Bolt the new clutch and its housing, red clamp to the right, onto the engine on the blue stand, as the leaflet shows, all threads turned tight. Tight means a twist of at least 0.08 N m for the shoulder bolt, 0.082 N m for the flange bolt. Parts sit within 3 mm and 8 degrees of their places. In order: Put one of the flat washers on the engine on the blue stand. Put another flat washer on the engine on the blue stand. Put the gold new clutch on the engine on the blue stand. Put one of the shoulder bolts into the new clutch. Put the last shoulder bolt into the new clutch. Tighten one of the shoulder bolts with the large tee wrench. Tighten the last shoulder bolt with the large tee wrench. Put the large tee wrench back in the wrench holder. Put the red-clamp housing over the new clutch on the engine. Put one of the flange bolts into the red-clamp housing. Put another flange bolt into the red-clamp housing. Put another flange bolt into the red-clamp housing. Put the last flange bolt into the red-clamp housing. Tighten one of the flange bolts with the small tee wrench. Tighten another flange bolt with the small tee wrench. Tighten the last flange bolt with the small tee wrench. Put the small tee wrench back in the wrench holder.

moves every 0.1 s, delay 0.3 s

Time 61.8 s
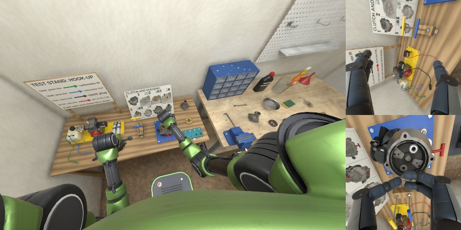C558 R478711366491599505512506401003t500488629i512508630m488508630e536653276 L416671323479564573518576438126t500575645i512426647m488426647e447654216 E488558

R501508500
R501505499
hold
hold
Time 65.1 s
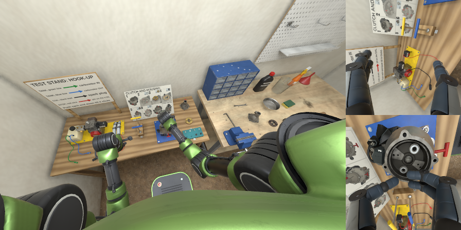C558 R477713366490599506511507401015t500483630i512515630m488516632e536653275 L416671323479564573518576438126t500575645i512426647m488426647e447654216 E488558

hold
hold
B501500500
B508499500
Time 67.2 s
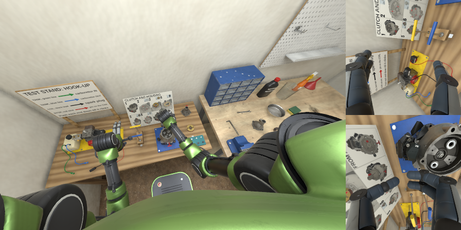C558 R477709365490599505511506401014t500484630i512515630m488515631e537653274 L416672323479565573518576438126t500575645i512426647m488426647e447654215 E488558

hold
Rt500499502i500501502m500502502
Rt500487510i500512510m500512510
R501499498t500466518i500534518m500534518 L501499498
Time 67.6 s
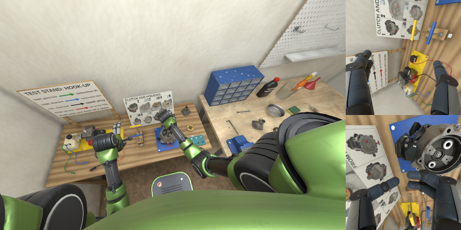C558 R477708366490599506511507401014t500484630i512515630m488515631e536653276 L416671323479564574518577438126t500575645i512426647m488426647e447654217 E488558

Rt500452514i500546515m500545515
Rt500458506i500542506m500542506
hold
Rt500486497i500516497m500516497
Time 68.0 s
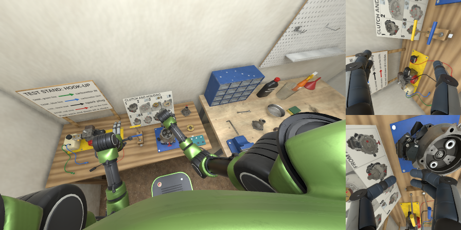C558 R477709366490599506511507401039t500471641i512527641m488527641e537653275 L416671323479565573518576438126t500575645i512426647m488426647e447654216 E488558

hold
Ri500505499
R502499499500503500500t500507500i500492500m500492500
R505499499499508500500t500512500i500488500m500488500
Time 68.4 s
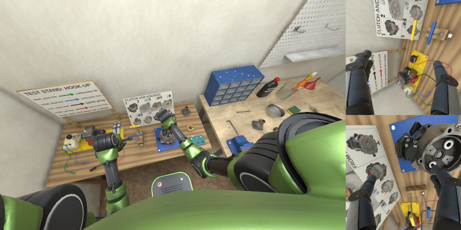C558 R477709366490599506511507401123t500429647i512569647m488569648e536653276 L416671323479564574518577438126t500575645i512426647m488426647e447654216 E488558

R510499500498517501500t500512500i500488500m500489500
R517499501497529501500t500511499i500489499m500490499
R523499502496541502500t500511500i500489500m500489500
R527499502497548503500t500512500i500488500m500489500
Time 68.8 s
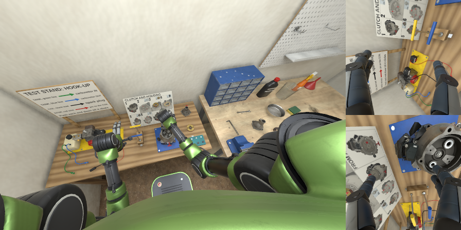C558 R478709366490599506508506401116t500432646i512566647m488565647e536653275 L416671323479564573518576438126t500575645i512426647m488426647e447654216 E488558

R529499502499552505500t500512500i500488500m500488500
R530499501501553507500t500512500i500488500m500488500
R530499501503553509500t500512500i500488500m500488500
R530499501503553510500t500503500i500497500m500498500
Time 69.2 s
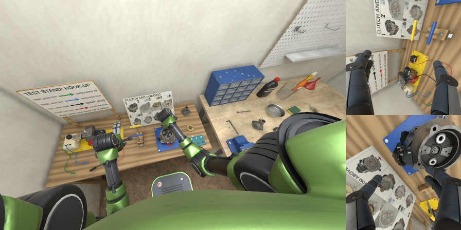C558 R484709366489599506467502405089t500446646i512552647m488553647e536653277 L416671323479564573518576438126t500575645i512426647m488426647e447654216 E488558

R530499501502553511500t500512498i500490499m500491499
R530499502501552512500t500501500i500499500m500499500
R529500502501552513500t500511498i500491499m500491499
R529500502500552513500t500498500i500501500m500499500
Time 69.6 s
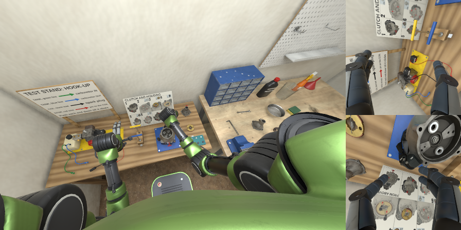C558 R494708367486598515418497442064t500459646i512540647m488540647e537653277 L416671323479564574518576438126t500575645i512426647m488426647e447654216 E488558

R529501501499551514500t500498500i500501500
R528503501499551515500t500496501
R527507501498551516500
R525511501498551517500
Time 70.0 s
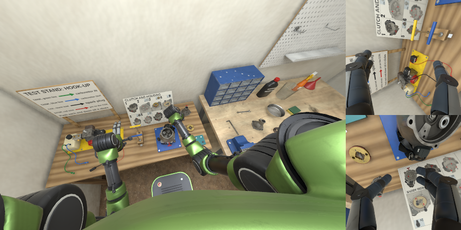C558 R504709368484595526401483500051t500467644i512534646m488535646e538653278 L416671323479564573518576438126t500575645i512426647m488426647e447654216 E488558

R524514501496550517500
R523517501495550517500
R522518501493550516500
R521518502491550515500
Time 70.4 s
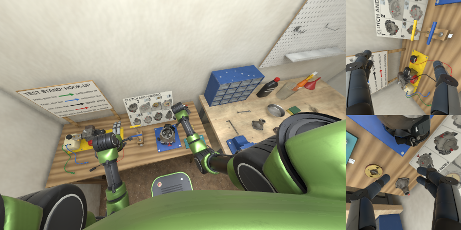C558 R513711369484592535423466555057t500462645i512536646m488536646e541653279 L416671323479564574518576438126t500575645i512426647m488426647e447654216 E488558

R521518502489550515500
R522519502488551514500
R522519502488551513500
R522519501487552512500
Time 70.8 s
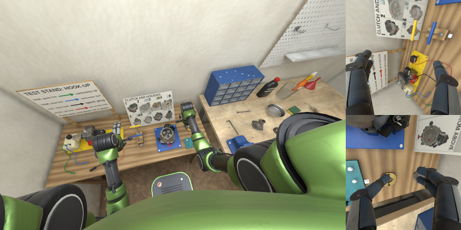C558 R521718370489593536482463591057t500462645i512537646m488536646e544652283 L416671323479564574518576438126t500575645i512426647m488426647e447654216 E488558

R521518501487552511500
R521518502488552510500
R521518502488552508500
R521519502488553506500
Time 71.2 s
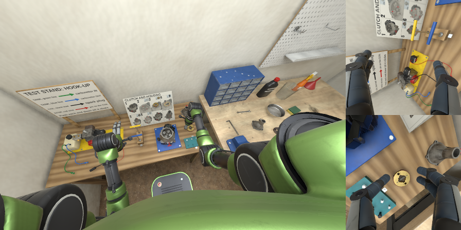C558 R528724371493596529535476590057t500462645i512537646m488536646e547652286 L416671323479564573518576438126t500575645i512426647m488426647e447654216 E488558

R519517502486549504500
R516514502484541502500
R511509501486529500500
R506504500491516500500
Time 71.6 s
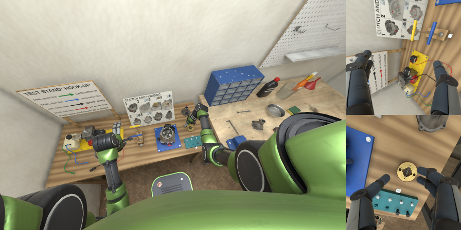C558 R535730372497599517584493554057t500462645i512537646m488536646e550651288 L416671323479564574518576438126t500575645i512426647m488426647e447654216 E488558

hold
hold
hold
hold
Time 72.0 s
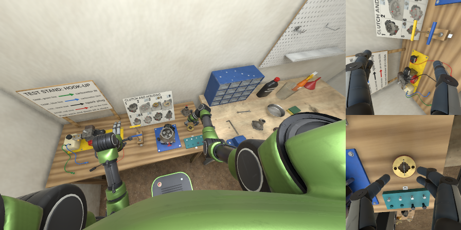C558 R539734372500600500598500518057t500462645i512537646m488536646e552649294 L416671323479564573518576438126t500575645i512426647m488426647e447654216 E488558

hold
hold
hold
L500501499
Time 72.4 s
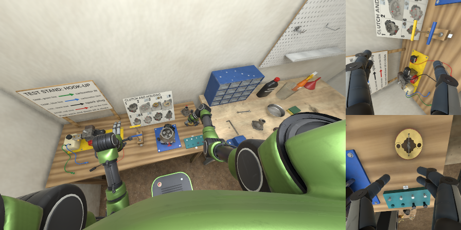C558 R540734372500600500599500517057t500462645i512537646m488536646e552649294 L416671323479564574518577438126t500575645i512426647m488426647e447654216 E488558

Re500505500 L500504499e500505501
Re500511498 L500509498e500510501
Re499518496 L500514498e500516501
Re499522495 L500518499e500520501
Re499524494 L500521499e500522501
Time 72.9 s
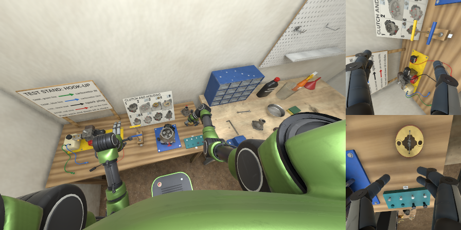C558 R540734372500600500598500517057t500462645i512537646m488536646e552649293 L416671323479564573518576438126t500575645i512426647m488426647e447654216 E488558

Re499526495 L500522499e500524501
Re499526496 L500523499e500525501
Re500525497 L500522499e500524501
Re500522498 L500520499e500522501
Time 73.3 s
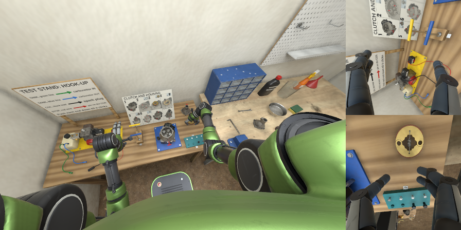C558 R540728372500600500598500517057t500462645i512537646m488536646e552650292 L416671323479564573518576438126t500575645i512426647m488426647e447654216 E488558

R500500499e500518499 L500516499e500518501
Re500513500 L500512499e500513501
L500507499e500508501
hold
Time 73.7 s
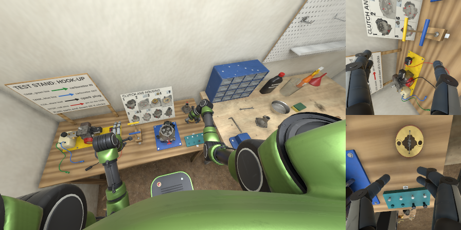C558 R540720372500600500598500517057t500462645i512537646m488536646e551650290 L416671323479564574518577438126t500575645i512426647m488426647e447654216 E488558

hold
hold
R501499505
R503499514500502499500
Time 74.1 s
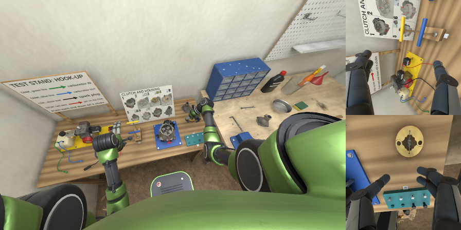C558 R540717372500600500598500517057t500462645i512537646m488536646e551650289 L416671323479564574518577438126t500575645i512426647m488426647e447654216 E488558

R506499528500504499500
R508499539500505499500
R508499539500505500500
R506498532500504500500 L500500499
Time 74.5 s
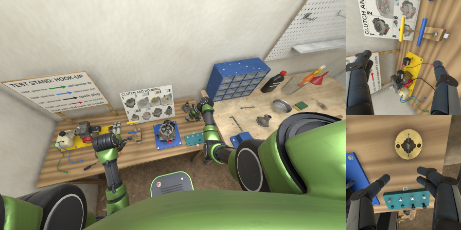C558 R540717376500600500599500515057t500462645i512537646m488536646e552649294 L416671323479564574518577438126t500575645i512426647m488426647e447654216 E488558

R503498518
R501498508
hold
hold
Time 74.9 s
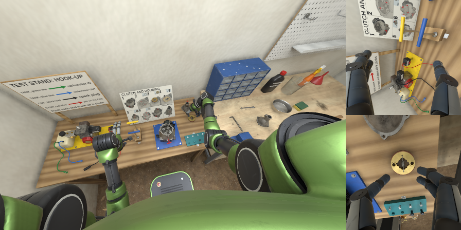C558 R542717387500600499599500511057t500462645i512537646m488536646e553644303 L416671323479565573518576438126t500575645i512426647m488426647e447654215 E488558

hold
hold
hold
R500503499
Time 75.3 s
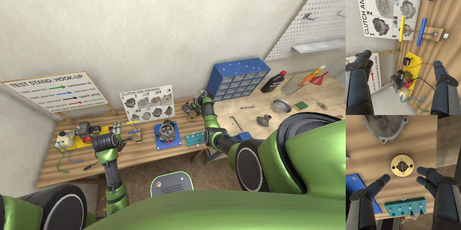C558 R543716389500600500599500510057t500462645i512537646m488536646e553642306 L416671323479564574518577438126t500575645i512426647m488426647e447654216 E488558

R500508499
R500516499500501500500
R500522499
R500523499
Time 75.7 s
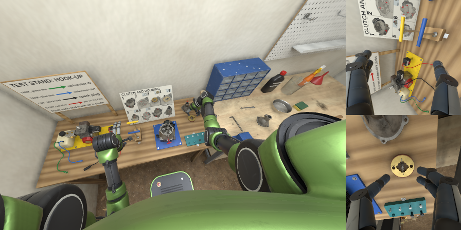C558 R543718388500600500599500510057t500462645i512537646m488536646e553642306 L416671323479564573518576438126t500575645i512426647m488426647e447654216 E488558

R500521499
R500516498
R500512498
R500507499
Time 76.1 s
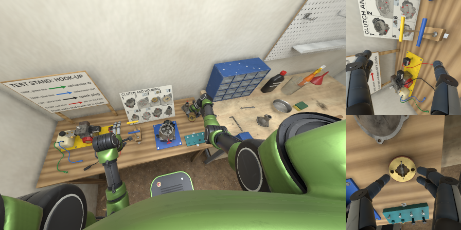C558 R543724389500600499600500510057t500462645i512537646m488536646e553641308 L416671323479564573518576438126t500575645i512426647m488426647e447654216 E488558

R500505499
hold
hold
hold
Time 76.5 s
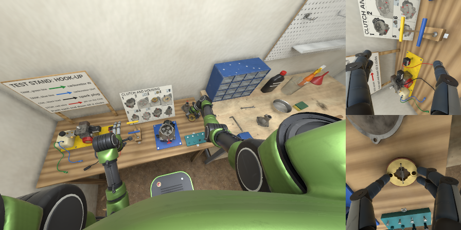C558 R543729388500600500600500510057t500462645i512537646m488536646e554640310 L416671323479564573518576438126t500575645i512426647m488426647e447654216 E488558

Rt500504500i500496500m500496500
Rt500512500i500488500m500488500
R500500499500500500500
Rt500502500i500501500m500501500
Rt500506498i500497499m500496499
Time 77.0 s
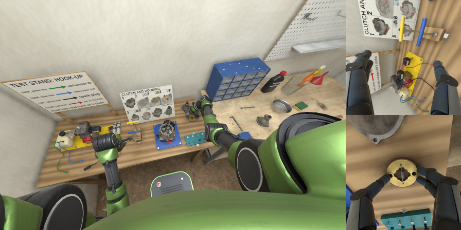C558 R543729389500600500600500510051t500465645i512533646m488533646e554639311 L416671323479564573518576438126t500575645i512426647m488426647e447654216 E488558

Rt500513497i500492498m500491498
Rt500517495i500488497m500487497
Rt500517496
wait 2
R500499498
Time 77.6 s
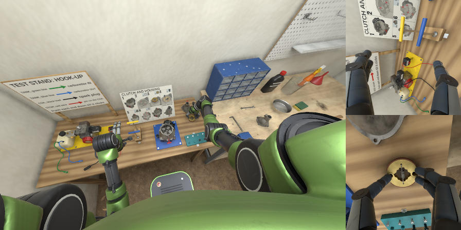C558 R543729389500600500600500510050t500466645i512532646m488533647e554639311 L416671323479564574518576438126t500575645i512426647m488426647e447654216 E488558

R500496498
R500490498
R500483499
R500479499
R500480499
R500486499
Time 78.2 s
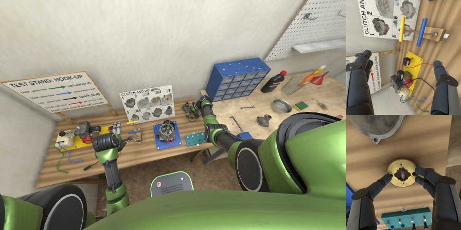C558 R543727388500600500600500510050t500466645i512532646m488533647e553640309 L416671323479564573518576438126t500575645i512426647m488426647e447654215 E488558

hold
hold
hold
hold
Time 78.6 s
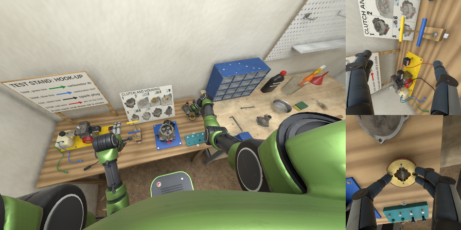C558 R543722388500600500600500510050t500466645i512532646m488533647e553642307 L416671323479564574518576438126t500575645i512426647m488426647e447654216 E488558

hold
hold
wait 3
R496494496500501500500
R491489492500502500500
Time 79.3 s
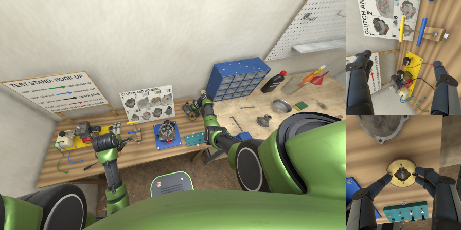C558 R543722388500600500600500510050t500466645i512532646m488533647e553642307 L416671323479564573518576438126t500575645i512426647m488426647e447654215 E488558

R483479485500505500500
R476471479500507499500
R470464475500508499500
R467461472500509499500
R465460471500510499500
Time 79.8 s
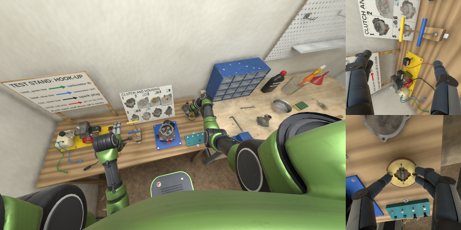C558 R539718385500600500600500506050t500466645i512532646m488533647e551646300 L416671323479564573518576438126t500575645i512426647m488426647e447654215 E488558

R465459471499510499500
R465459471499510499500
R466460471499510500500
R464465469500510500500
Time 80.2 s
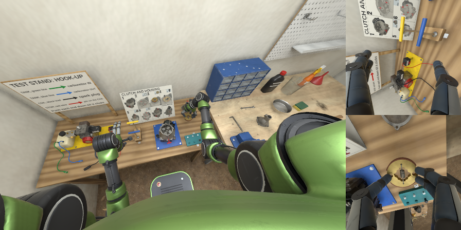C558 R530707378502600500600498497050t500466645i512532646m488533647e549650291 L416671323479564573518576438126t500575645i512426647m488426647e447654216 E488558

R462470468500509499500
R460478466500509499500
R458486464499510499500
R456493462499510499500
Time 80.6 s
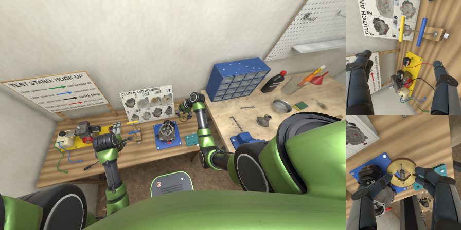C558 R518693368502600499599497485050t500466645i512532646m488533647e546653282 L416671323479564573518576438126t500575645i512426647m488426647e447654216 E488558

R455496462500510499500
R454498461500510500500
R455499462500509500500
R462499468500508500500
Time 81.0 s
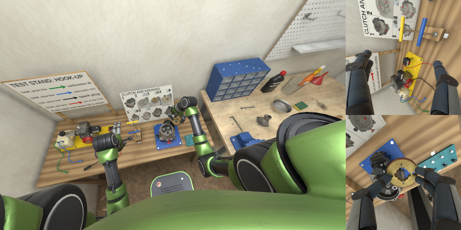C558 R502688355504600498596495472050t500466645i512532646m488533647e544655272 L416671323479564573518576438126t500575645i512426647m488426647e447654216 E488558

R471499475500506500500
R484499485
R493499493
hold
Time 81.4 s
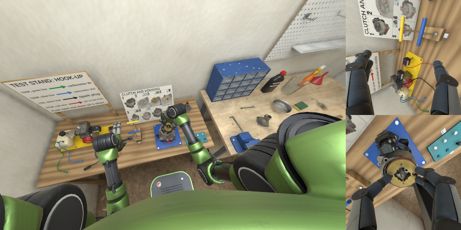C558 R489688344505600498593494463050t500466645i512532646m488533647e544655268 L416671323479564573518576438126t500575645i512426647m488426647e447654216 E488558

R500499499
hold
hold
R501500500
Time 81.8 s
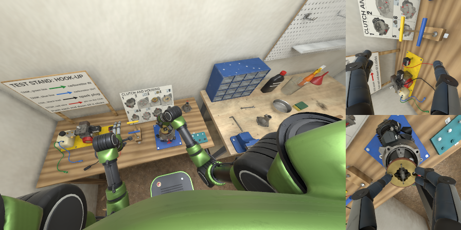C558 R484688341505600497592495461050t500466645i512532646m488533647e544655266 L416671323479564573518576438126t500575645i512426647m488426647e447654216 E488558

R502502501
R503506504
R504510506500500501500
R504512507
R505513506500499501500
R503511504
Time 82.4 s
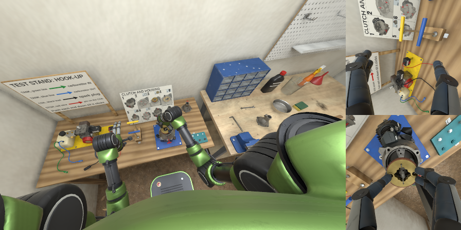C558 R485689342505600497592495461050t500466645i512532646m488533647e544655267 L416671323479564573518576438126t500575645i512426647m488426647e447654216 E488558

R502510501
R501509500
R501508499
R501506499
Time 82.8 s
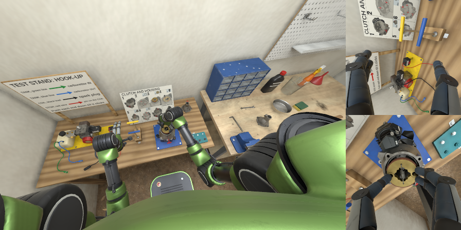C558 R486693344504600497592495461050t500466645i512532646m488533647e544655267 L416671323479564573518576438126t500575645i512426647m488426647e447654216 E488558

R500504499
R500502499
hold
hold
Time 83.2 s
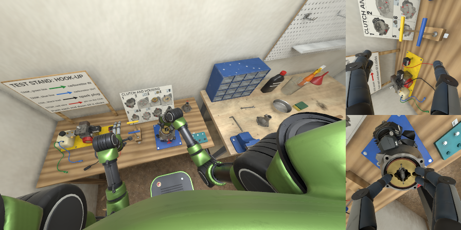C558 R486696344504600497592495461050t500466645i512532646m488533647e544655266 L416671323479564573518576438126t500575645i512426647m488426647e447654216 E488558

hold
hold
R501499499
hold
hold
R502499499
R502499498
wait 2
R502500498
hold
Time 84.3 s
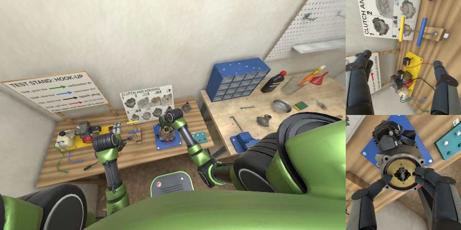C558 R486697344504600497592496461050t500466645i512532646m488533647e545655266 L416671323479564573518576438126t500575645i512426647m488426647e447654216 E488558

hold
Rt500515497i500490498m500489498
Rt500509498i500495499m500494499
Rt500501500i500501500m500500499
Rt500499500i500503500m500502500
Rt500499500m500503500
hold
Ri500504501m500504501
Ri500505501
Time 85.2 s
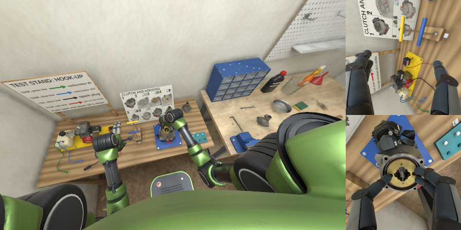C558 R487697344504600497592495462049t500466645i512532646m488532646e545655266 L416671323479564573518576438126t500575645i512426647m488426647e447654216 E488558

Rm500505501
Ri500505501
Ri500505501
R502497499m500505500
R502492499i500506500
R502484499i500506500
R501477499i500504500m500501500
R500475499i500498500m500498500
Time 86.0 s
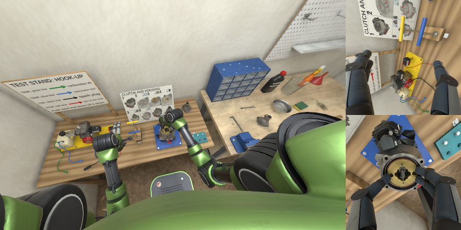C558 R487696344504600497592495462053t500465645i512534647m488534646e545655266 L416671323479564574518576438126t500575645i512426647m488426647e447654216 E488558

R500479499
R500487499i500496500
hold
Rm500499500
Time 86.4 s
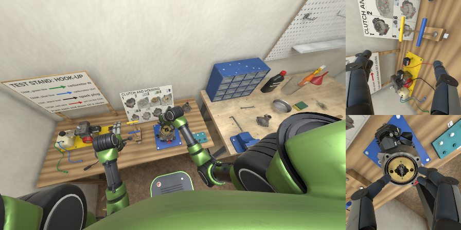C558 R487691344504600497592496461056t500465645i512538647m488537646e544655267 L416671323479564573518576438126t500575645i512426647m488426647e447654216 E488558

hold
hold
R500489499
R500481499
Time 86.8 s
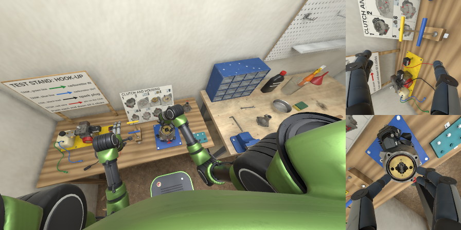C558 R487687344504600497592496461053t500465645i512535647m488535647e544655268 L416671323479564573518576438126t500575645i512426647m488426647e447654216 E488558

R500482499
R501490499
hold
hold
hold
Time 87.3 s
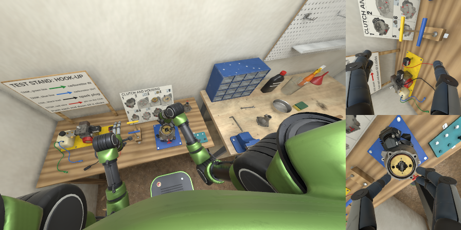C558 R487683344504600497592496461053t500465645i512535647m488535647e543655269 L416671323479564574518576438126t500575645i512426647m488426647e447654216 E488558

Rt500496500i500504500m500504500
Rt500487500i500513500m500512500
Rt500479500i500521500m500520500
Rt500475500i500525500m500525500
Rt500474500i500524500m500527500
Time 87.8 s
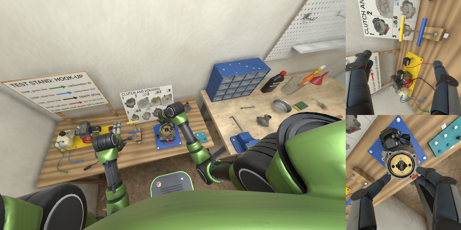C558 R487682344504600497592496461057t500463645i512536647m488536647e543655269 L416671323479564573518576438126t500575645i512426647m488426647e447654216 E488558

Rt500482500i500520499m500521499
Rt500490500m500512499
Rt500495500
Ri500502500
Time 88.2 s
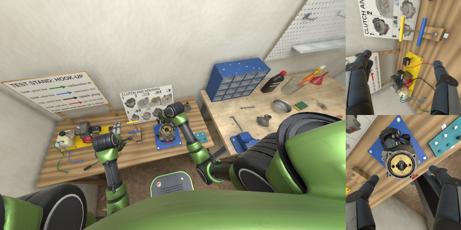C558 R487682344504600497592496461116t500433646i512565647m488566647e543655269 L416671323479564573518576438126t500575645i512426647m488426647e447654216 E488558

R502499498t500500499i500499500m500499500
R508500494499502498500t500501500
R517501489498505496500
R534503479496509493500
R547504471495512490500
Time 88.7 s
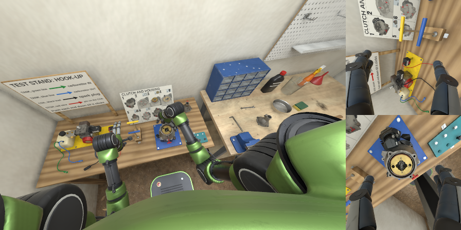C558 R487682344504600497592496461126t500425646i512574646m488574646e543655269 L416671323479564573518576438126t500575645i512426647m488426647e447654216 E488558

R549505469495512490500
R542504473496511491500
R527502482
R513501491499503496500
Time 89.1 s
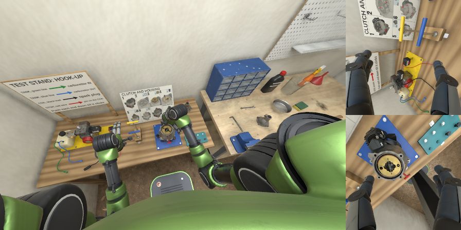C558 R496683338510599493588488454126t500426646i512572647m488573646e546656263 L416671323479564573518576438126t500575645i512426647m488426647e447654216 E488558

R504500497
hold
hold
hold
